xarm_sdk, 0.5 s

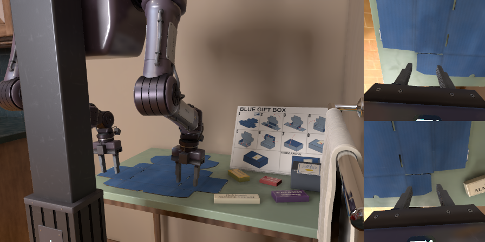R 282 -174 830, 0 8 -100, -2 -100 -8, 56. L 288 167 830, -1 -8 -100, -2 -100 8, 56. Base. Camera -649 -576 1226, 90 40 -17, 40 -92 -3
right.set_servo_cartesian([282.1, -174.0, 830.0, -175.4, 0.3, -0.9])
right.set_gripper_position(432)
left.set_servo_cartesian([288.4, 166.5, 830.1, 175.5, 0.3, -1.1])
left.set_gripper_position(436)
base.move(0.0, 0.0, 0.0)

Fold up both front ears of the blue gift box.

right.set_servo_cartesian([281.6, -170.6, 790.6, -175.4, 0.3, -0.9])
left.set_servo_cartesian([286.0, 162.0, 791.1, 175.4, 0.3, -1.1])
base.move(0.1, 0.0, 0.0)
